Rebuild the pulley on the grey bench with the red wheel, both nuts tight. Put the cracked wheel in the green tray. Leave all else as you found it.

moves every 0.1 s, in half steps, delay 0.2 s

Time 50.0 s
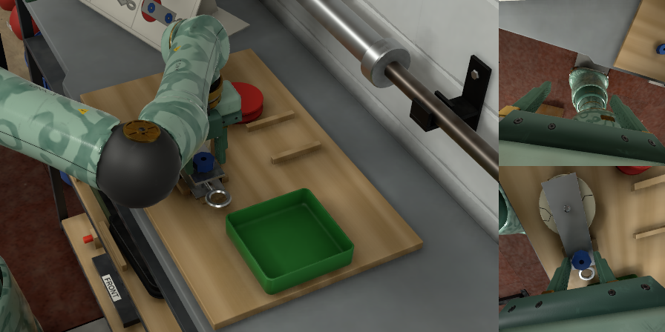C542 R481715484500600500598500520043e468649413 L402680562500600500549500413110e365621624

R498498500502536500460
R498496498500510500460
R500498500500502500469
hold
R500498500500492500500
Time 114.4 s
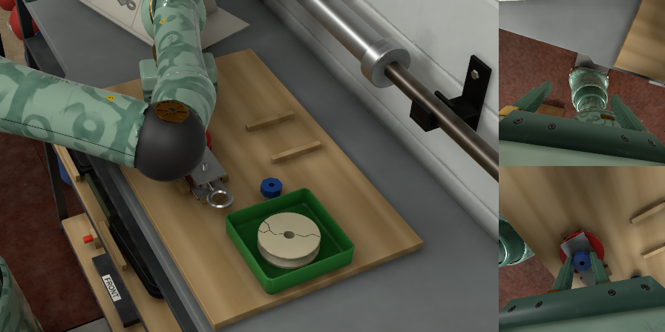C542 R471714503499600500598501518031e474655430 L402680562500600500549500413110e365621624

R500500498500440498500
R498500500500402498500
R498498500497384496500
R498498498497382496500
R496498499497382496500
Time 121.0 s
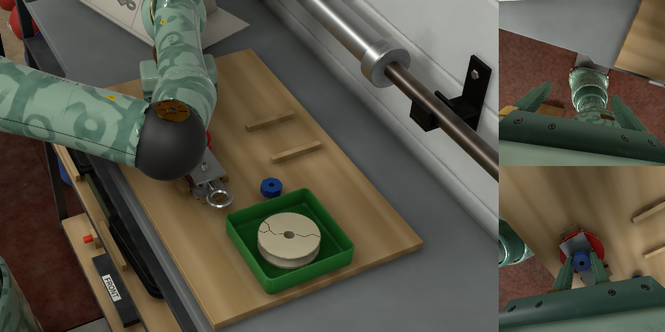C542 R471715503499600498599501517031e474655431 L402680562500600500549500413110e365621625

hold
R498496498502498500512
R500496498504492497500
R502498498504480497500
R500498498502440498500
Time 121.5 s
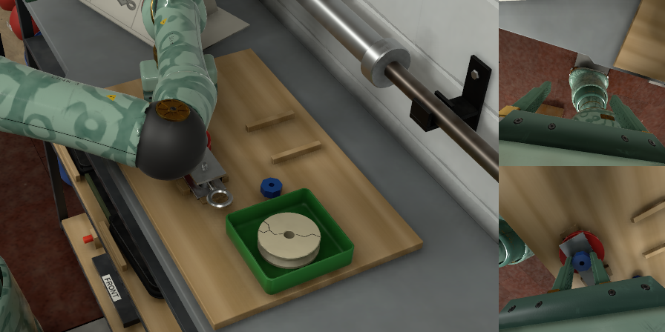C542 R471715503499600498598501517042e474655431 L402680562500600500549500413110e365621625

R498498500499400496500
R498498500497382496500
R498498500497380496500
R498498500497382496500
R498498500497380496500
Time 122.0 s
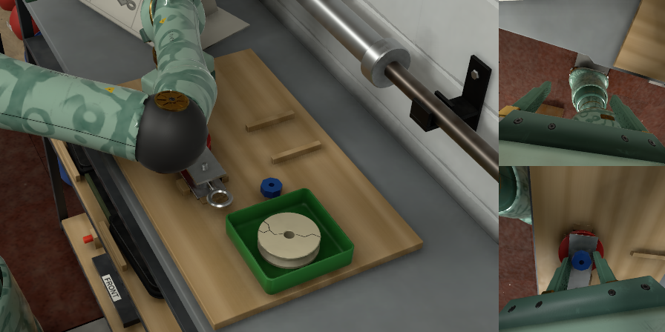C542 R472715503500600500550500586043e475650430 L402680562500600500549500413110e365621625

R496498501497380496500
R496496499498380498500
R498496498497380496500e503470506
R500498500497380496500
R498498500497382496500
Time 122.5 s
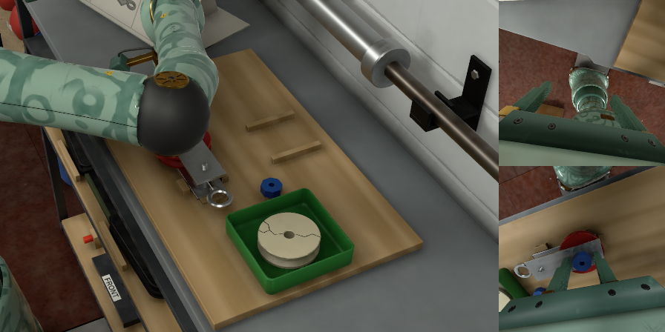C542 R471715503500600500453500588043e475646431 L402680562500600500549500413110e365621625

R498498498497382496500
R498498498497380496500
R498498500497380496500
R498498500497380496500
R496496501497380496500
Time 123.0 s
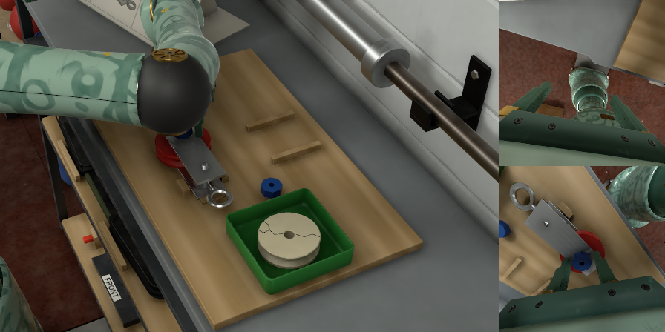C542 R472715503500600500400500496043e476639433 L402680562500600500549500413110e365621625

R496496501497382496500
R498498498497380496500
R498498498497380496500
R498498500497380496500e498472514
R498498500495382497500
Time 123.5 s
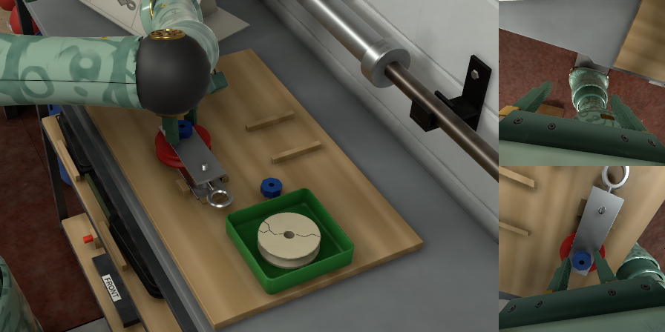C542 R471715503501600501471501404043e476633435 L402680562500600500549500413110e365621625

R498498500497380496500
R498498498497380496500
R500498498497388496500
R498498500498426498500
R498498500498466498460
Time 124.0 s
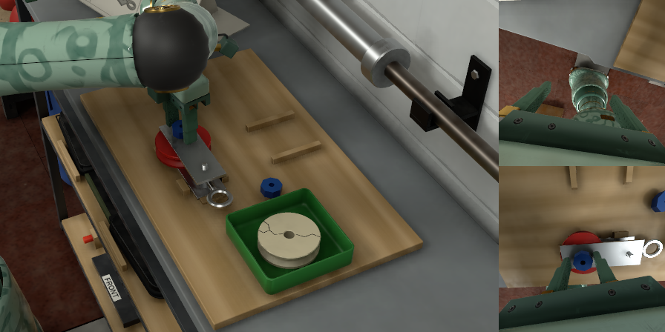C542 R471715503500600500565500424043e475627437 L402680562500600500549500413110e365621625

R498498498500488500460
R498498498500498500460
hold
R498498498500510502500
R498498498502550502500
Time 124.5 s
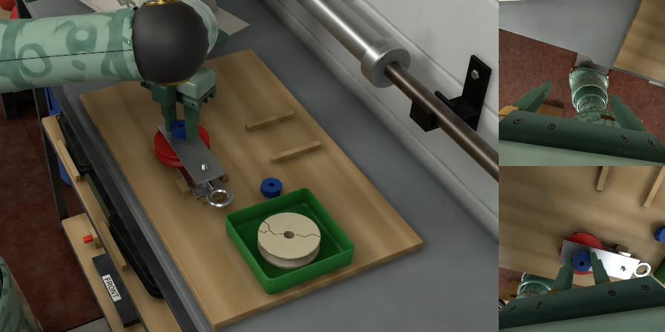C542 R471715503500600500582500443031e475626438 L402680562500600500549500413110e365621625

R498498498503594504500
R498498498503616506500
R498498500505620505500
R498498500507620505500
R498498500507620505500
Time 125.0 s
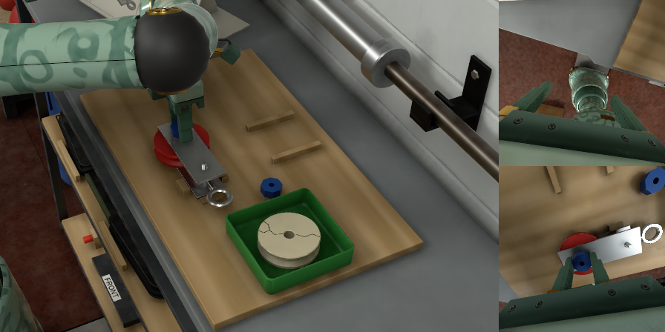C542 R471715503501600498515498401031e476629437 L402680562500600500549500413110e365621625

R498498500509620505500
R498498500508620503500
R498498500508620503500
R498498500508620503500e500520486
R498498500506622503500
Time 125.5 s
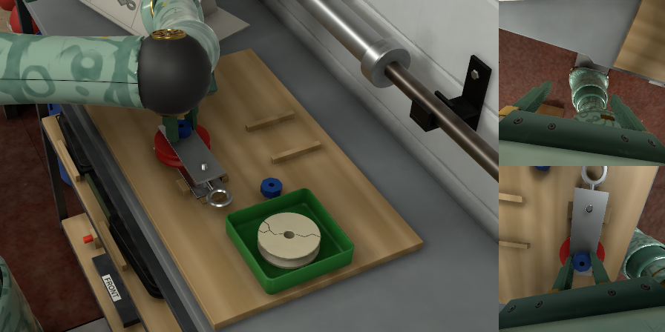C542 R471715503500600498425499434031e476634435 L402680562500600500549500413110e365621624

R500498500506620501500
R500498500506620501500
R498498500506620501500
R500498500505620503500
R500498500505618503500
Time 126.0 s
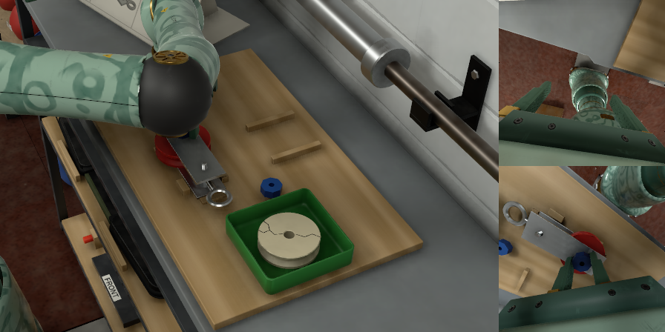C542 R471715503500600499409501541031e476640433 L401680562500600500549500413110e365621625

R500498500506620501500
R500498500506620501500e497520490
R500498498506620503500
R500498498506622503500
R500500498506620501500
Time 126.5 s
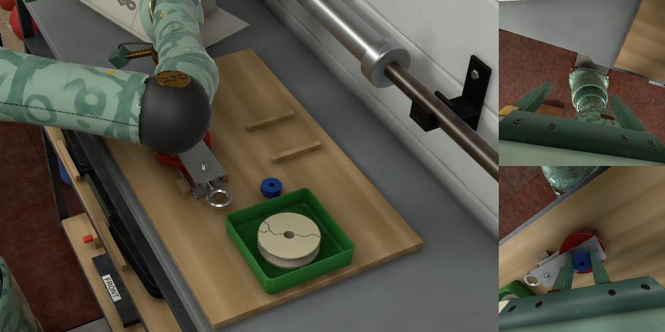C542 R471715503500600498508502600031e475647432 L402680562500600500549500413110e365621625

R500500498506620501500
R502500498508618503500
R502500498508614503500
R502500498506582501500
R502500498504546499500
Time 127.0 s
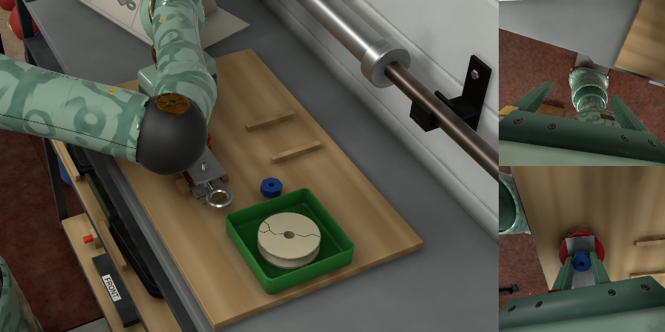C542 R471715503500600499588501547031e475653431 L401680562500600500549500413110e365621625

R502500498502518500500
hold
R502500498504500497500
R502500498504500497500
hold
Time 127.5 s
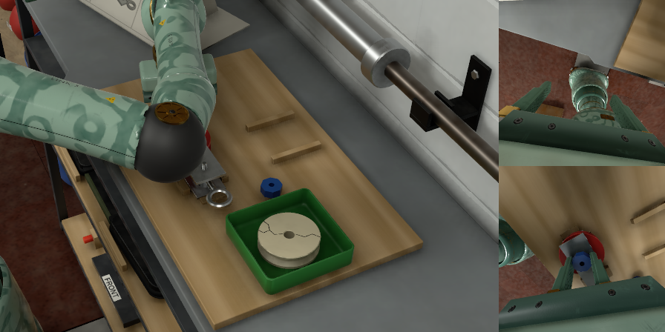C542 R471715503499600499598501518031e474656431 L401680562500600500549500413110e365621625

R500498498500500500500
hold
hold
hold
R498498498500500500500
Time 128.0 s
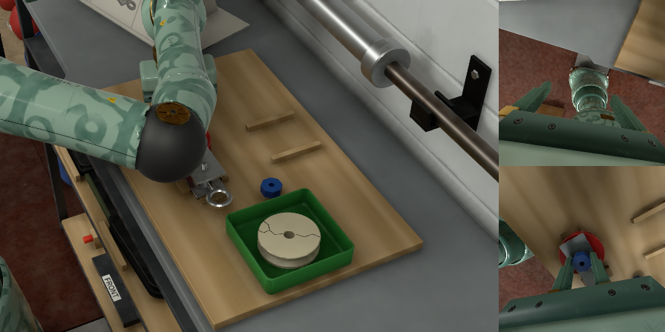C542 R471715503499600498599501517031e474656431 L402680562500600500549500413110e365621625

hold
hold
hold
R498496498502498500512
R499496496504492497500
R499498496504478497500
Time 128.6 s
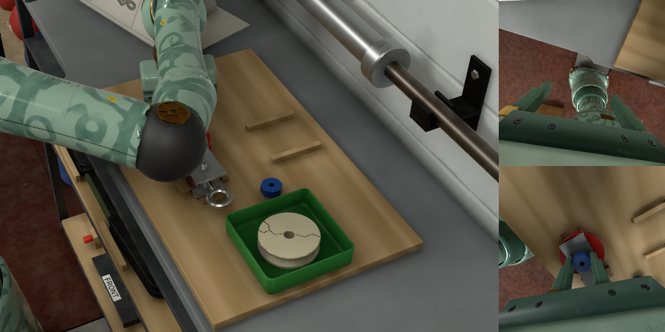C542 R471715503499600498599501516033e474656432 L402680562500600500549500413110e365621625

R500500498502440498500
R498498500499402496500
R498498500497384496500
R498498500497380496500
R498498500497380496500
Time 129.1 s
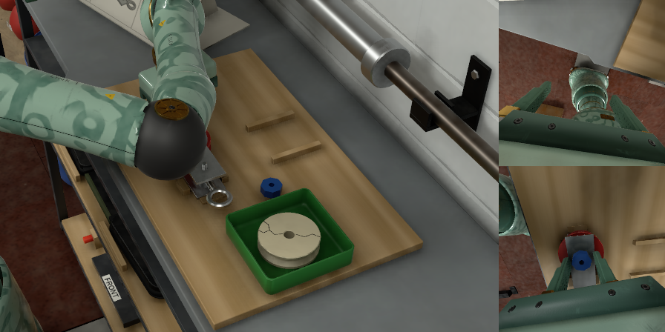C542 R471715503500600500577500564043e474654430 L402680562500600500549500413110e365621625

R498498500497380496500
R496496501497380496500
R498496498497380496500
R498498498497382496500
R498498500497382496500e503472508
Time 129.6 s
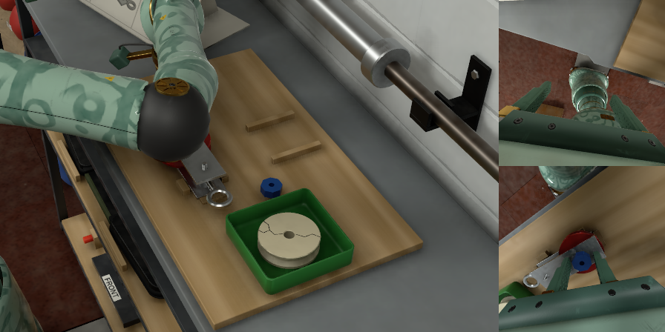C542 R471715503500600500475500597043e475648431 L402680562500600500549500413110e365621625

R498498500497380496500
R498498500497380496500
R498498498497380496500
R498498498497380496500
R498496500497380496500
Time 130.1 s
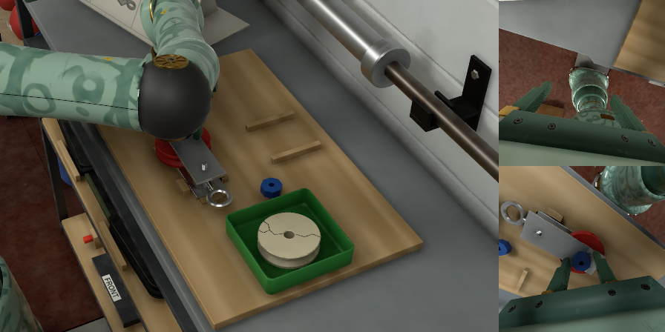C542 R471715503500600500400500508043e476640433 L402680562500600500549500413110e365621625

R498498500497382496500
R498498500497380496500
R498498500497380496500
R498498500497380496500e499476510
R496498499497380496500
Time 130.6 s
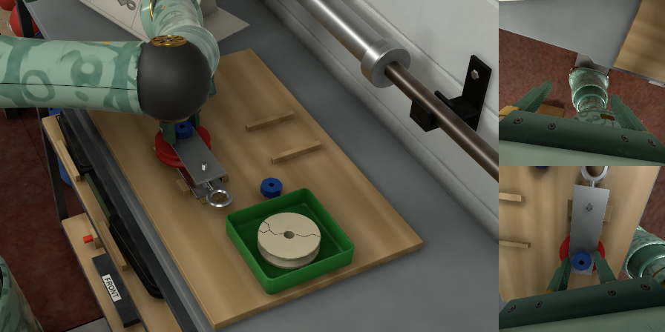C542 R471715503500600500440501420043e476636434 L402680562500600500549500413110e365621625

R498496498497380496500
R498498500495382497500
R498498500497380496500
R498498500497388496500
R498498498498424498500
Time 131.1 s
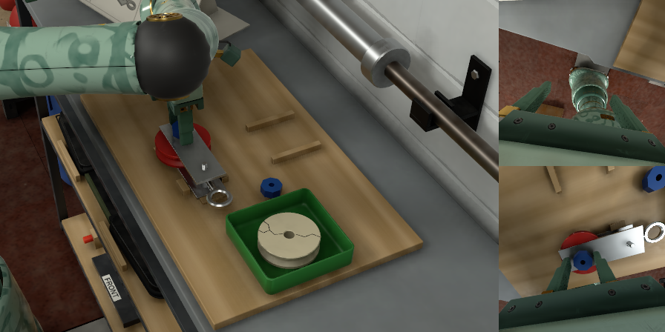C542 R471715503500600500546500411043e476630437 L402680562500600500549500413110e365621625

R498498498498466498460
R500498500500490500460
R498498500500498500465
hold
R498498500502508502500
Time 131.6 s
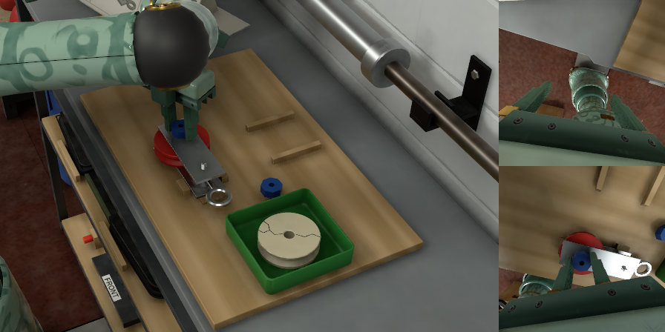C542 R471715503500600500581500442031e475627438 L402680562500600500549500413110e365621625

R498498500502550502500
R498498500503596504500
R498498500505618505500
R498498498505620505500e501516492
R498498498507620505500
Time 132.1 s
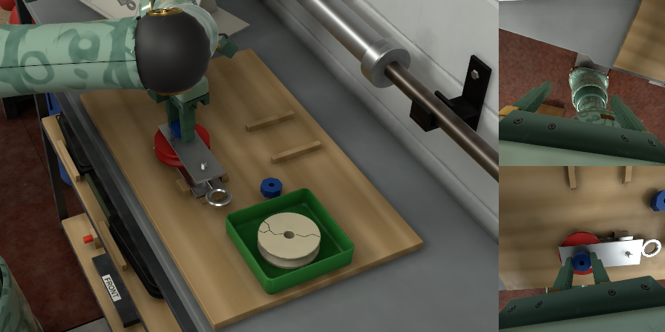C542 R471715503501600499546498411031e476629438 L402680562500600500549500413110e365621625

R498498500507620505500
R498500500509620505500
R498498500508620503500
R498498498506620503500
R500498498506620503500
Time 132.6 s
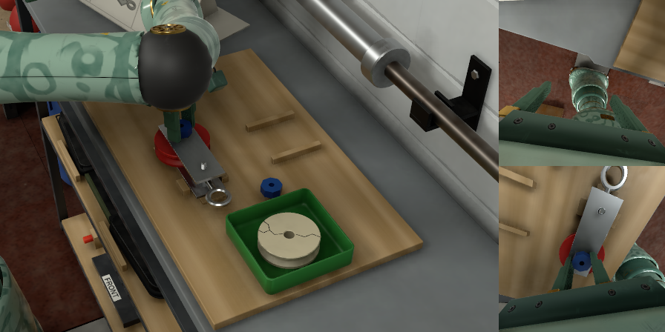C542 R471715503500600498431499428031e476635436 L402680562500600500549500413110e365621625

R500498498506620501500
R500498498506620501500
R500498498506620503500
R500498498506620503500
R500498498504620501500e499518494
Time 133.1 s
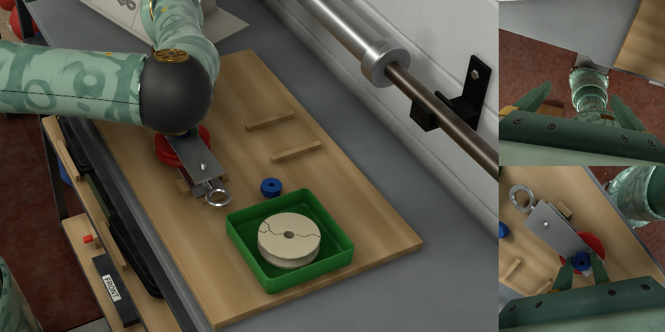C542 R471715503500600499402500520031e476640434 L402680562500600500549500413110e365621625

R500498498504620501500
R500498498505620503500
R500498498506620503500
R500500498506620501500
R500500498506620501500
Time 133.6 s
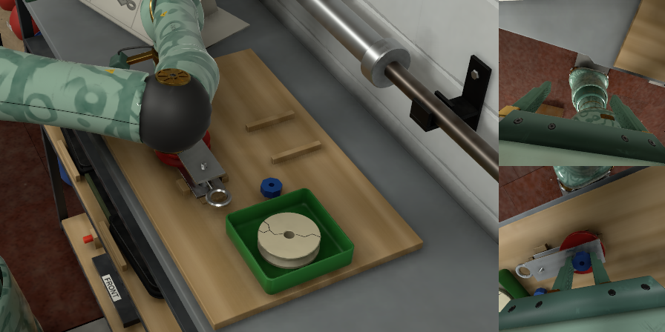C542 R471715503500600499476501597031e476646432 L402680562500600500549500413110e365621625

R500500498506620503500
R502500498506620503500
R502500498506620503500e495524491
R502500498506614501500
R502500498506582499500
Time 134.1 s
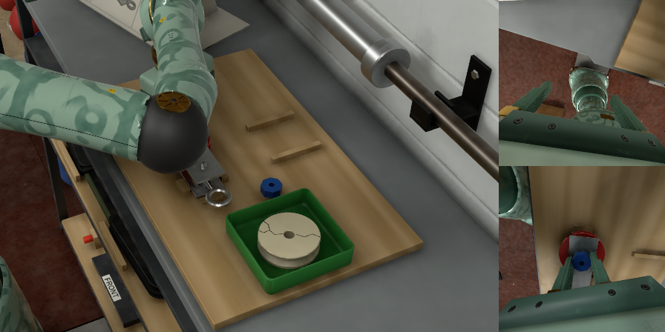C542 R471715503500600498577502564031e475653432 L401680562500600500549500413110e365621625

R502500498506544499500
R502500498504518499500
hold
hold
hold
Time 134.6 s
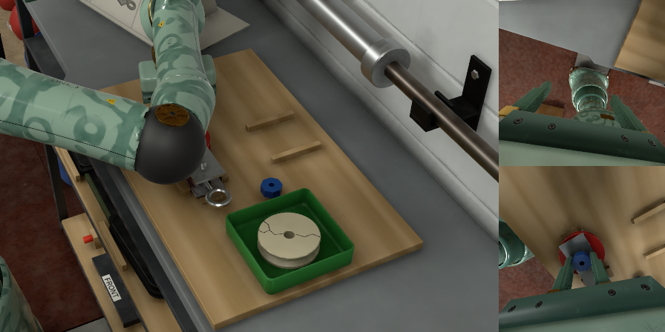C542 R471715503499600499599501516031e474657431 L401680562500600500549500413110e365621625

R500498498500500500500
hold
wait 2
R498498498500500500500
hold
hold
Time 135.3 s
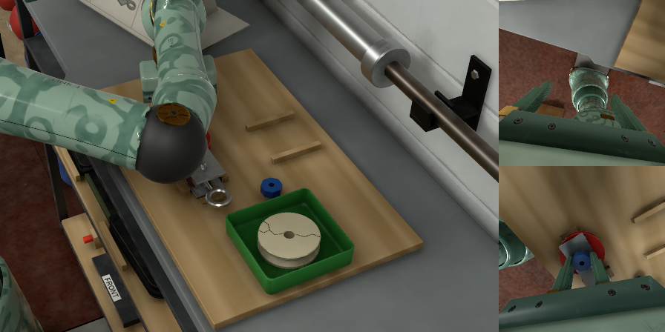C542 R471716504499600498599501515031e474657431 L402680562500600500549500413110e365621625

hold
R498498498500500500500
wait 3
R500498498503484495512
R500496498503464495500
R500496498501430496500
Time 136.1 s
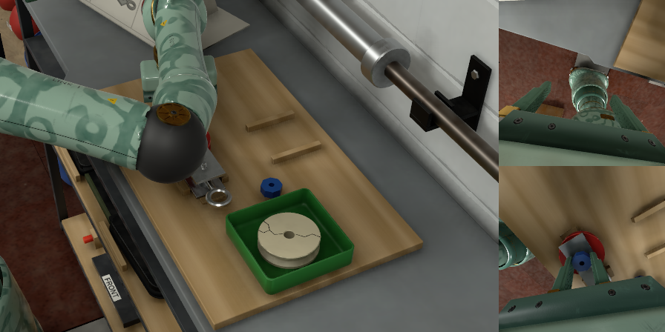C542 R471716503499600499598501518043e474657431 L402680562500600500549500413110e365621625

R500498498499398496500
R498498500497384496500
R496498501495382497500
R498498500497382496500
R498498500498380498500
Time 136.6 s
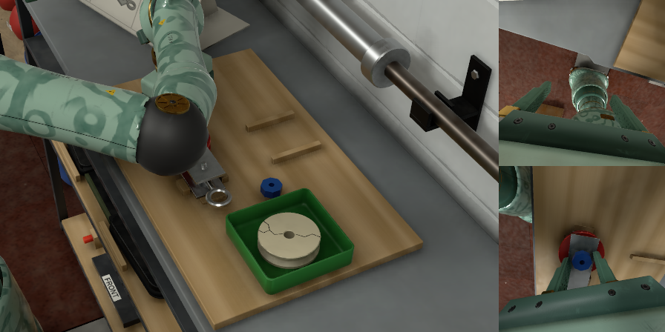C542 R471716503500600500547500588043e475651431 L402680562500600500549500413110e365621625

R498498498498380498500
R498496500497380496500
R498496500497380496500e503470508
R498498500497380496500
R498498498497382496500
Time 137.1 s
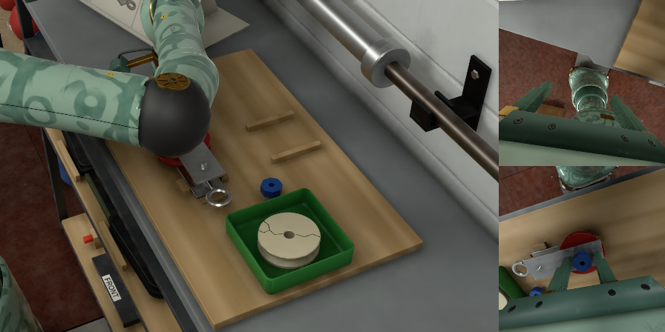C542 R471716503500600500440500580043e476645432 L402680562500600500549500413110e365621625

R498498498497382496500
R498498500497380496500
R498498500498380498500
R498496500498380498500
R498498500497382496500
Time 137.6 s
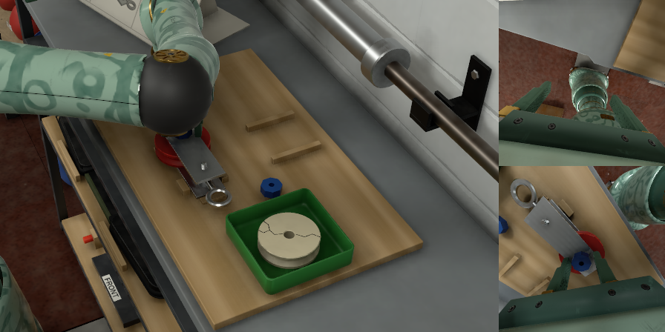C542 R471716503500600500400500492043e476640433 L402680562500600500549500413110e365621625

R498498498497380496500
R498498498497380496500
R498498500497380496500
R496498501498386498500e499476510
R498496500500418498500
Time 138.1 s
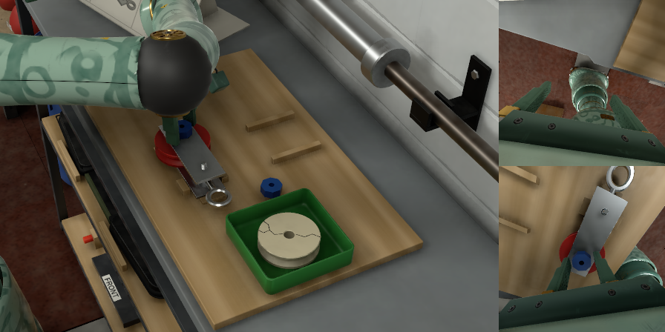C542 R471716503500600500464500407043e476634435 L402680562500600500549500413110e365621625

R498496498500454498460
R498498498500480500460
R498498500500494500468
hold
R498498500500508500500
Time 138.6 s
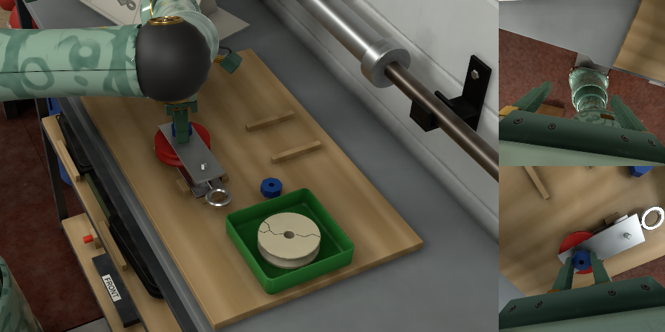C542 R471715503500600500517500401031e476631436 L402680562500600500549500413110e365621625

R498498500500550502500
R498498500503596504500
R498498500503616504500
R498498500505618505500
R498498498507618505500
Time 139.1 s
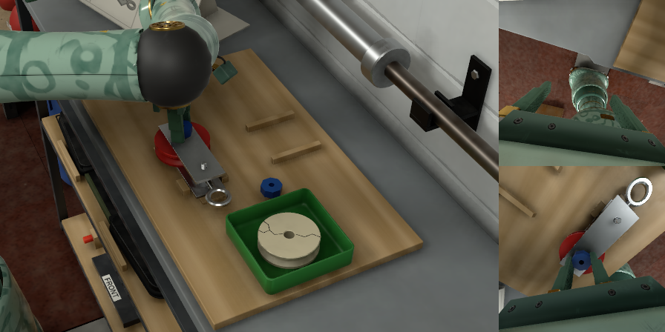C542 R471715503501600499460499408031e476633436 L402680562500600500549500413110e365621625

R498500498506618503500
R500500498506618503500
R500498498506618503500e499518490
R500498498505620503500
R500498498505620503500
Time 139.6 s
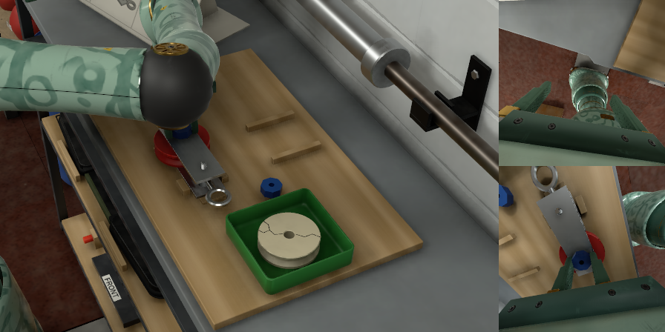C542 R471716504500600499401500484031e476638434 L402680562500600500549500413110e365621625

R497498496505618503500
R497498496505618503500
R498500498505618503500
R498500498506614503500
R498498498506592503500
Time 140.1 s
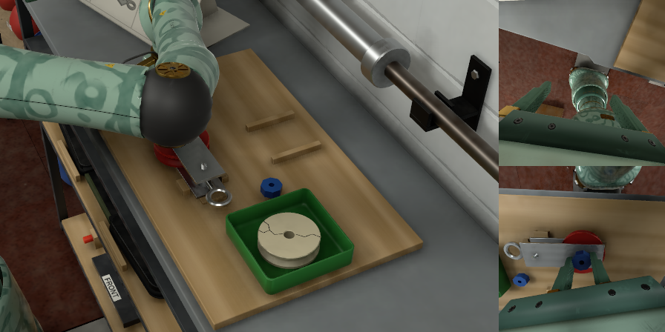C542 R471715503501600499442502581031e476644433 L402680562500600500549500413110e365621625

R498498500506570503500
R498498500506558503500
R498498500506556503500
R498500500506556503500e497510492
R498500500506554501500
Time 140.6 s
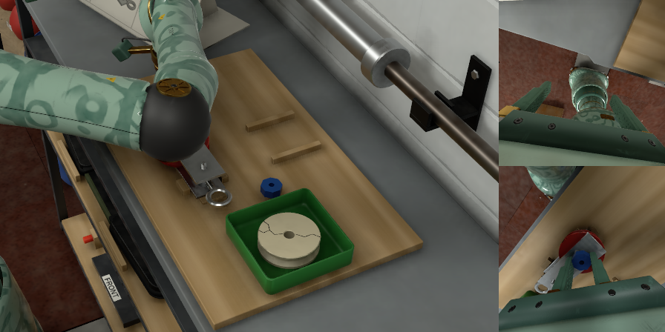C542 R471716503501600498513502599031e475649432 L402680562500600500549500413110e365621625

R498498500506544501500
R498498500506534501500
R498498500506530501500
R498498500504528501500
R498498500504522501500
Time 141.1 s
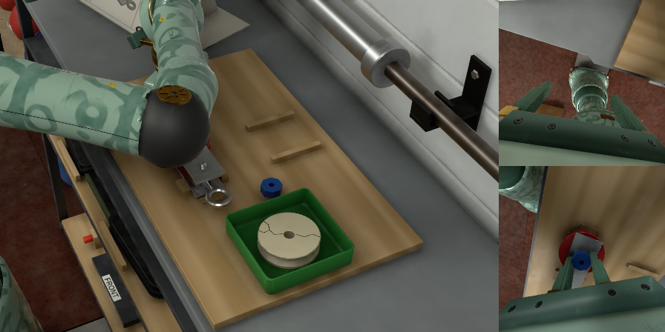C542 R471716503501600498551501586031e475651432 L402680562500600500549500413110e365621625

R498498500504516501500
R498498500504512501500
R498498500504512501500
R498498500504514499500
R498498498500498500500
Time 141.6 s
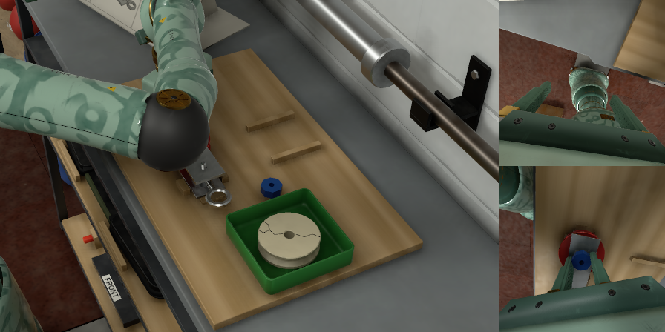C542 R471716503500600498562501578031e475652432 L402680562500600500549500413110e365621625

hold
hold
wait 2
R500498500502498498517
hold
hold
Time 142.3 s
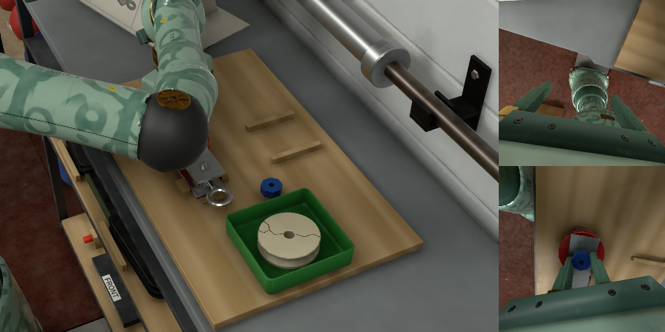C542 R471716503499600498563502578031e475652432 L402680562500600500549500413110e365621625

hold
R498490498
R498466498
R500446498500494500500
R505442493500480498500
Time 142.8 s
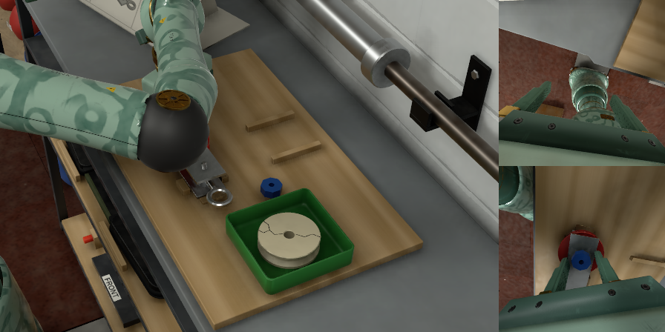C542 R471715503500600499562501578048e475652431 L402680562500600500549500413110e365621625

R512452488500462498500
R524474483500438498500
R531496478498420498500
R533504475498412498500
R535504475497410496500
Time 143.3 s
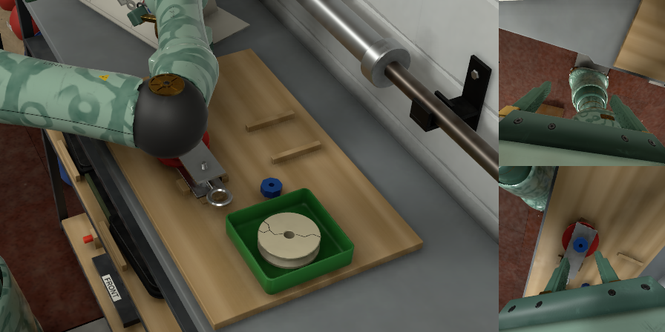C542 R475703501501600500538500593048e475644428 L402680562500600500549500413110e365621625

R535506475497410496500
R537506475497410496500
R535506475497410496500
R535504475497410496500
R535506475497410496500
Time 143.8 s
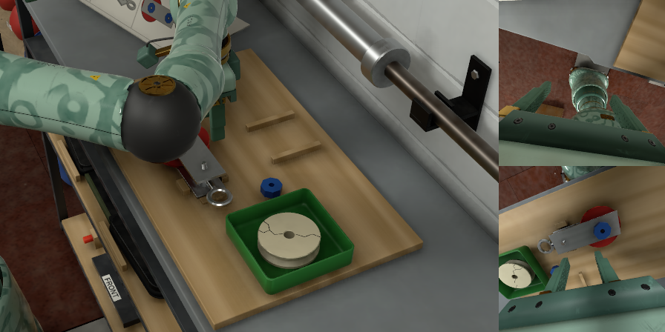C542 R484706495501600500456500590048e473641423 L402680562500600500549500413110e365621625

R535506477497410496500
R535506475495410497500
R535504475495410497500
R535504475497410496500e497486496
R533506475498410498500
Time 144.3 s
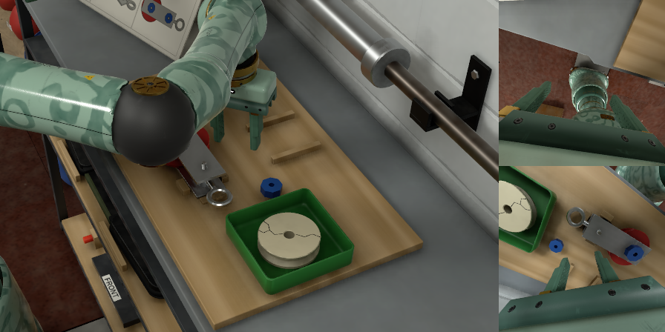C542 R495708487501600500402501519048e471638419 L402680562500600500549500413110e365621625

R535506475495412497500
R531506478495418497500
R524502483498436498500
R516500488500458498500
R507498495500480498500
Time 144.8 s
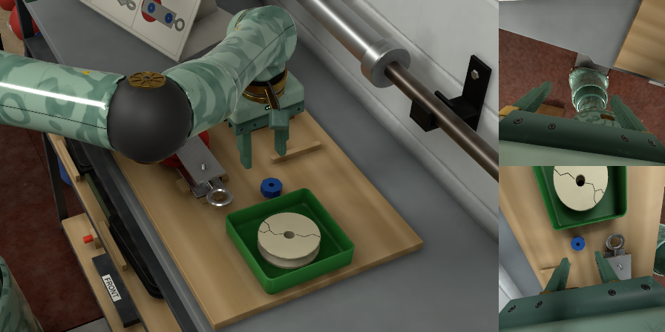C542 R504710482501600500415501448048e471636418 L402680562500600500549500413110e365621625

R500498498
hold
hold
hold
hold
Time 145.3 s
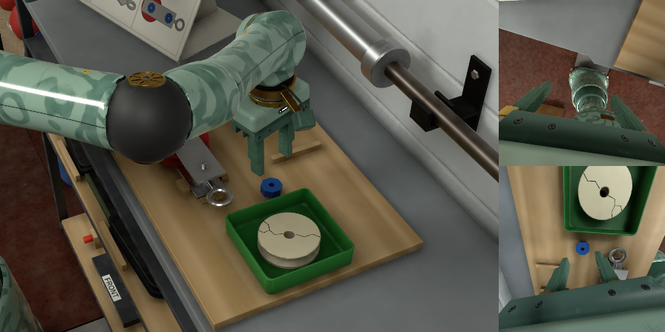C542 R506710480501600501426501432048e471636418 L402680562500600500549500413110e365621625

hold
R500526498500524502500
R501552496500546502500
R502560498500538502500
R500552500502518500496
R498534498
R498514498500502500460
